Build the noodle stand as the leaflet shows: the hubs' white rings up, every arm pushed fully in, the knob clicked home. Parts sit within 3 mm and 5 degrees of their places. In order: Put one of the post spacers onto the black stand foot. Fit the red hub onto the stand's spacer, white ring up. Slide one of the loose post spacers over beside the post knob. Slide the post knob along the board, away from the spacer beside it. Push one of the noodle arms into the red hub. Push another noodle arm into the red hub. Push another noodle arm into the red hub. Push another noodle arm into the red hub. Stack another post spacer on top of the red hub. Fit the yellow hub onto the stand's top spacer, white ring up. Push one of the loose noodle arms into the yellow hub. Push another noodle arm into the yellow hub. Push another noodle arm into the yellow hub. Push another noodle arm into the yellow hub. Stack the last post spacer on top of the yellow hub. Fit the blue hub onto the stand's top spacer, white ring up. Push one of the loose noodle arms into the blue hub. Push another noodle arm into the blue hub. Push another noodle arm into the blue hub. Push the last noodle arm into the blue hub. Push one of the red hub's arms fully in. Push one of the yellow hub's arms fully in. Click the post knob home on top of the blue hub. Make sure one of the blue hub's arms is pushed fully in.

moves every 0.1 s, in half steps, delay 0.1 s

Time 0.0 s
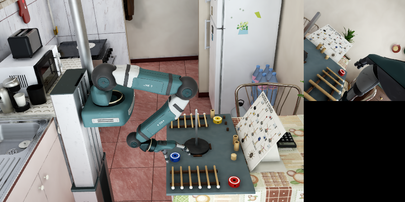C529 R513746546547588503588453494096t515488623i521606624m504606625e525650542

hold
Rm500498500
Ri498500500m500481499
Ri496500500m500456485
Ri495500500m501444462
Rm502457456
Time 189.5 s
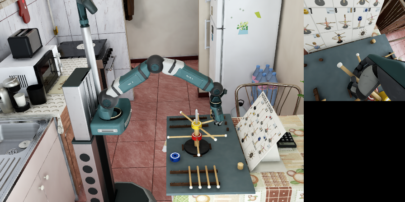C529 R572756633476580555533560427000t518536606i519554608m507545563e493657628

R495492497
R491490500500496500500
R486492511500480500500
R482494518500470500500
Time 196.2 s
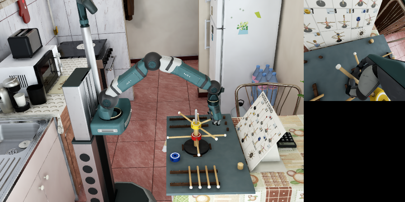C529 R569752632475580554535560428011t517528607i518566608m506543574e490653628

R505466496500494500500
R500466518500482500500
R492468554499462497500t500503499i500497499m500500499
R483474586498446495500t500501500i500499500m500500501
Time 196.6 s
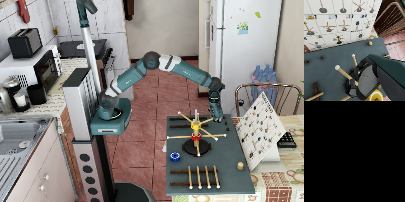C529 R570746631472580553538560430011t517529607i518566608m506543574e489651628

R478494608498438495500t500504498i500496498m500500499
R477518614497436496500t500499500i500500501m500500501
R481546607498442499500t500503499i500496499m500500499
R484568597498450499500t501506498i501494498m500500497
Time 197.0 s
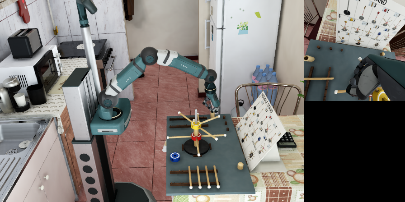C529 R565744651455582536566558452007t518531605i518563607m506543573e486648637

R486584589500458500500t500500501i500500501m500500501
R488590584499464502500i500502501
R489592582499464502500m500500502
R486590583499466502500m500501501
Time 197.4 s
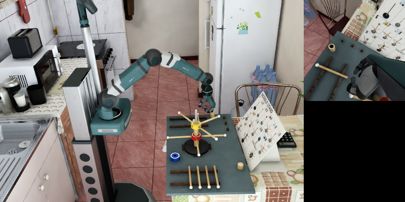C529 R561761670445582519578558476005t518533606i518562608m506543574e491656647

R486580580498470504500t500499500
R489568573498474504500
R494556546499484502500
R496544521
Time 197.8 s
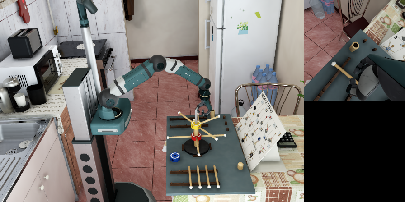C529 R558778686440580505580560493008t517531606i518563608m506544574e496669657

R498524504
R500508500501500498500
hold
hold
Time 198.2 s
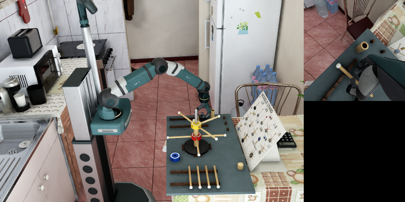C529 R558784689440580503580560496008t517531606i518563608m506544574e498674659

hold
R496510500
R491520500
R491526500499498502500
R493522501t500505500i500495500
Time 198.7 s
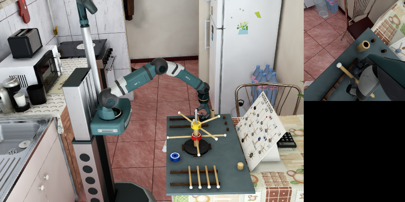C529 R557786689440580503580560496008t517531606i518563608m506544574e498674660

R496514500500500500500
R496510500i500496500
Ri500496500
Rt500496500i500496501
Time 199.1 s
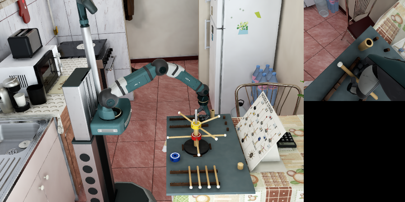C529 R556789689440580503580560496001t518535606i518559607m506544574e498676660

Ri500496501
Rt500497500
Rt501509496i501493496m500500498
R496498498t502519491i503487490m500500497
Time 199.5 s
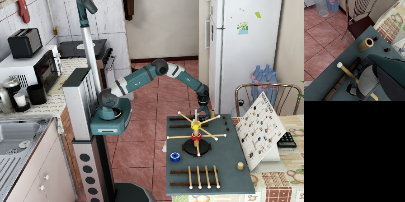C529 R556789689440580503580560496003t517532606i519555608m506544574e498676660

R495476497499496502500t503524486i504482485m500500497
R493448492498490504500t503521487m500500497
R486422475497472510500t503521487i505480485m500500497
R475410458496454516500m500500497
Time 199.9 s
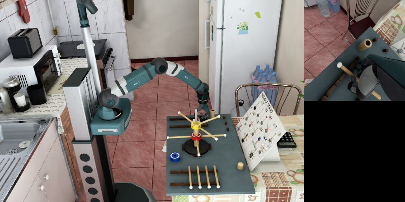C529 R555784688439579501579561499000t518537605i519554607m506544571e497672659

R469402446499442520500m500500497
R463398441500436522500
R459400436503432524500i505480484m500500497
R455406430508430524500
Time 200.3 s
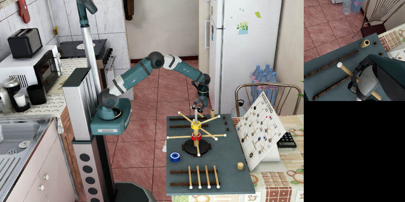C529 R549764677435571475566570527000t518537605i519554608m506544568e493661655

R448416422512428520500m500500497
R443428414515426514500
R436444406519424507500
R431458399521424502500m500501498
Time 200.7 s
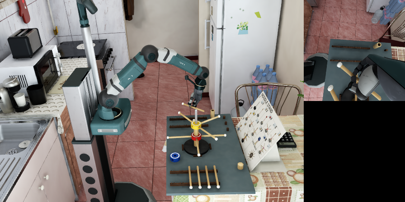C529 R539746659446567449534573559000t518537605i519554608m506544564e484648648

R427472393521426498500
R426482390519428494500
R429494389518432491500
R433508389515440488500
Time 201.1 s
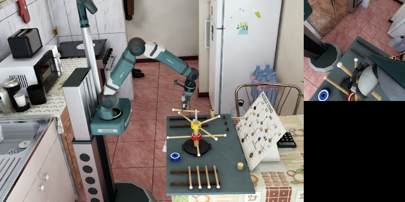C529 R526740636479576439498562578000t518537605i519554608m506545563e468633637

R442528389510448485500
R453544395506458485500
R467554407503466486500
R480556425500474487500
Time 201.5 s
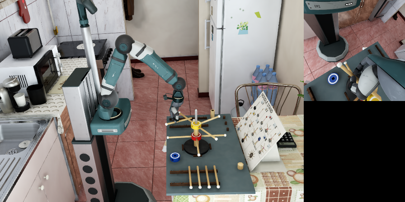C529 R515746612510581443474558577000t518537605i519554608m506545563e456627628

R499546454498482490500
R513530480499486493500
R514516494
hold
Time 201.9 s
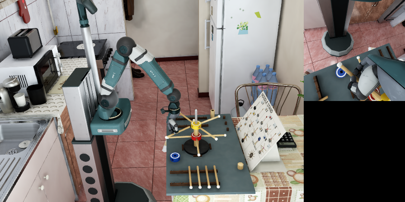C529 R514754602523580445467560573000t518537605i519554608m506545563e459628624

R500500500500500500500
hold
hold
hold
R505500503
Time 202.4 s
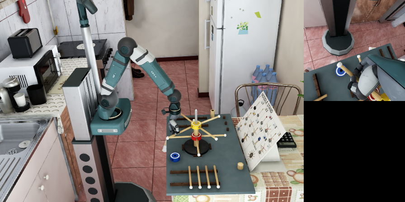C529 R515756602525580446466560572000t518537605i519554608m506545562e460629624

R511500505
R514500507
R514500507
R509498505
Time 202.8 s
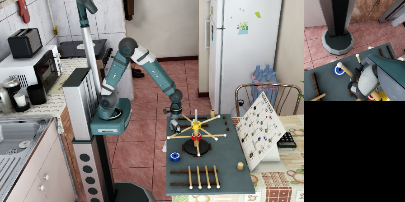C529 R517756603525580446466560572000t518537605i519554608m506545562e461629624

R505496503
R505492503t502520487i505479483
R508490502500498500500
R514492489500482500500
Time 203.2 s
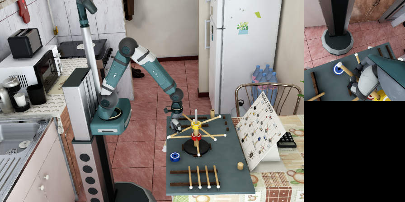C529 R518755603525580446466560572000t518537605i519554608m506545562e461629624

R518494482500470500500
R510496498500492500500
R500496522500526500500
R495498536499544497500
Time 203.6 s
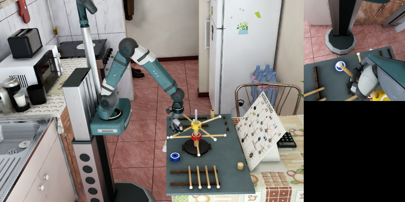C529 R520754602529580448460560570000t518537605i519554608m506545563e461630624

R497500532499542497500
R505500507500510500500
R514498485500474500500
R521498473500456500500
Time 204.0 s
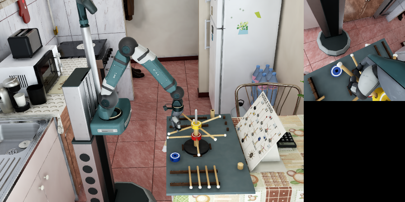C529 R519754606520580444472560575000t518537605i519554608m506545562e461629626

R522498475500458500500
R511500497500490500500
R499500520500524500500
R494498533498544499500
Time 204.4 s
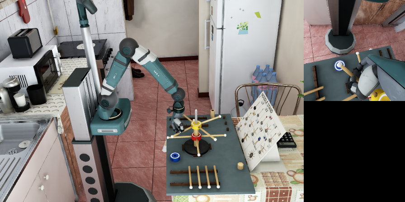C529 R521754603529580448460560570000t518537605i519554608m506545563e462630624

R495498531498542499500
R504500509500510500500
R513500484500474500500
R521498473501456498500
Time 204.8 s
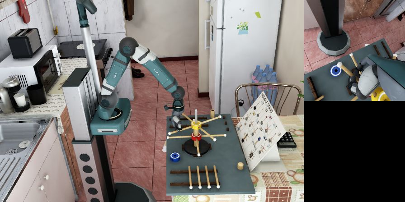C529 R520754606520580444472560575000t518537605i519554608m506545563e461630626

R519498476501458498500
R508500497500490500500
R500500518500526500500
R495500531500544500500
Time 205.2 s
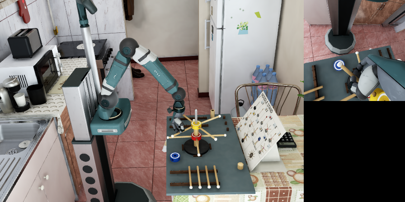C529 R522754603531580449458560568000t518537605i519554608m506545562e462630624

R498498530499542497500
R506498510499510497500
R515498488500474500500
R522500475500456500500
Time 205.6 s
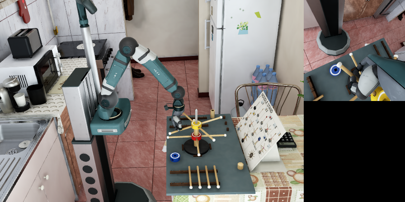C529 R520753607519580443475560576000t518537605i519554608m506545562e461630626

R521500477500460500500
R513498497500490500500
R502498519500526500500
R498498530498544499500
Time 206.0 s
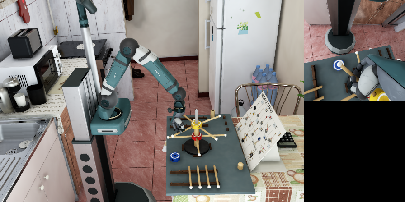C529 R522754604529580448460560570000t518537605i519554608m506545562e462630624

R499498529499542497500
R507498508500510500500
R515498488500476500500
R515498483500470500500
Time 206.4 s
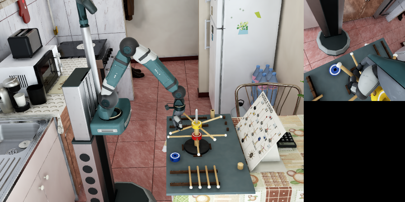C529 R521753607520580444472560575000t518537605i519554608m506545562e462630626

R513498489501480498500
R509498500500496500500
R506498505500506500500
R500498504500508500500
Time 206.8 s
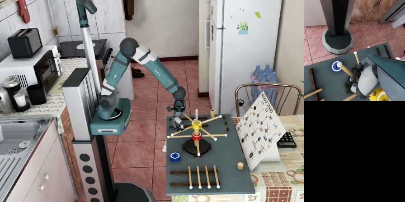C529 R522753605526580446464560572000t518537605i519554608m506545562e462630625

R496498500
R495498497
Rt502519488i505479482
R496500498
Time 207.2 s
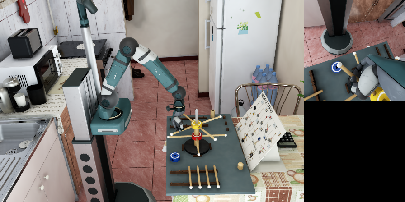C529 R521753605525580445466560572000t517537605i519554608m506545562e462630625

hold
R498500499
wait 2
R503500504501502498500
R504498506501504498500
R502496505500504500500
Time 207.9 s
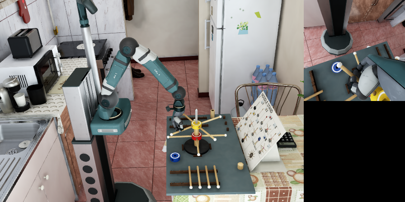C529 R521753605525580445467560573000t517537605i519554608m506545562e462630625

R499494502t502515492i504483487
Rt500505497i501494496
Rt500499500i500501500
Rt500497500i500503500
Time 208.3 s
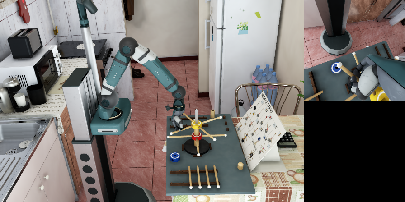C529 R521752606523580445468560573000t517537606i519554608m506545562e461629625

Rt501495502i500505500
Rt500491500i499511499m500499505
Rt500493502m500499506
Rt500497500i499506500m500500506
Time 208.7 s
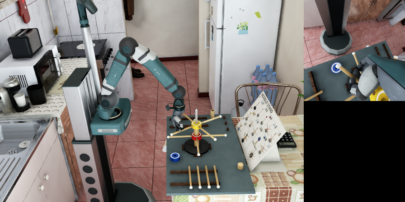C529 R521752606524580445468560573006t517531607i519560608m506545563e461629625

Rm500500506
Rm500500506
Ri500499500
hold
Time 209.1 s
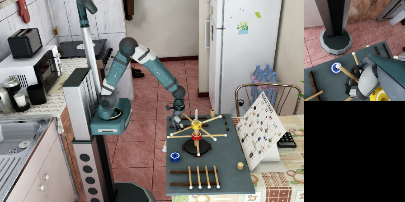C529 R521752606524580445468560573012t517528607i518566608m506544572e461629625

R499498502
R495488509500498500500
R492476516500496500500
R490472520500494500500
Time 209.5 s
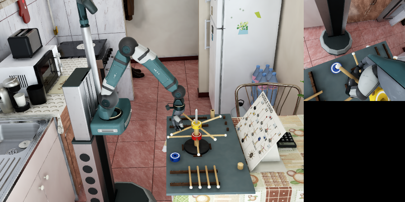C529 R521751606524580445468560573012t518528607i518566608m506544574e460629626

R491476518
R495484509500498500500
hold
R500500500
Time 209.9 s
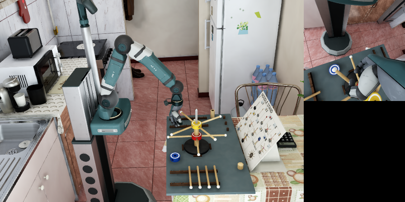C529 R519746610526580446466560572012t518528607i518566608m506544574e455627628

hold
hold
Rt500498504i499504506
Rt500487513i497516515
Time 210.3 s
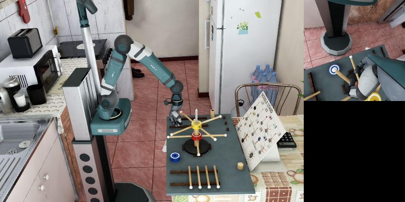C529 R519746610526580446465560572012t518528607i518566608m506544574e455627628

Rt501473517i497531516
Rt499467513i499534509
Rt500472504
Rt497484499i501510498
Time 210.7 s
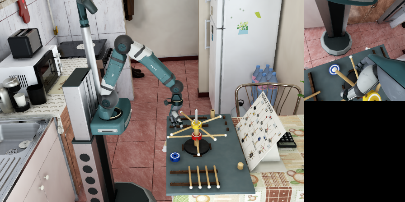C529 R519746610526580446465560572059t518499625i514601625m506544574e455627628

hold
hold
Ri500503499
R506490505500506500500t500511501i500490500
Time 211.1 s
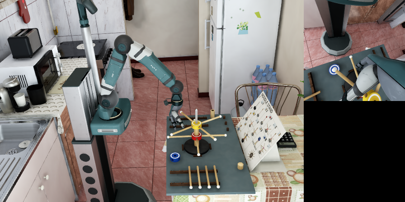C529 R519746610526580446465560572070t515488623i515602625m506544574e455627628

R517472520500522500500i500488500
R531454536500542500500t500514501i500488500
R545438552501560498500t500512500i500489500
R556442562500570496500t500512500i500487500
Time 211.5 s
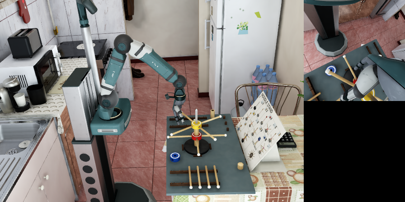C529 R523739615514580441482560578051t515501624i515590625m506544574e455626629

R558462570503574490500t500512500i500488500
R561490574504574484500t500511500i500495500
R563518579509574478500t500504500i500497500
R565538583511572474500t500502500
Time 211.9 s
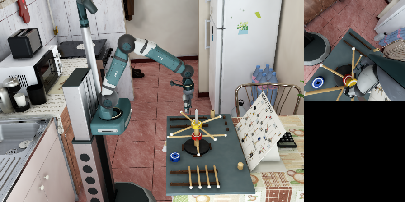C529 R535733630489581443529558576031t515515625i515578625m506544574e459628633

R562554586516570472500t500498500i500499500
R562562586522568471500t500503500i500495500m500500499
R560566585526566471500t500502500i500499500m500500501
R559566582531564471500t500504500i500497500m500499500
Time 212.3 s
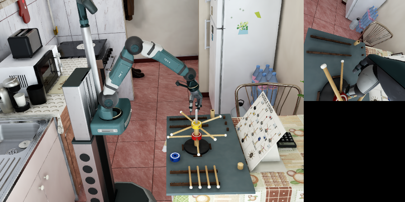C529 R548745649480591463573539556029t515516625i515575625m506544574e467633638

R557564581536564474500t500501500i500502500m500500501
R555564580540564475500
R555562578544560475500
R553562572548558477500
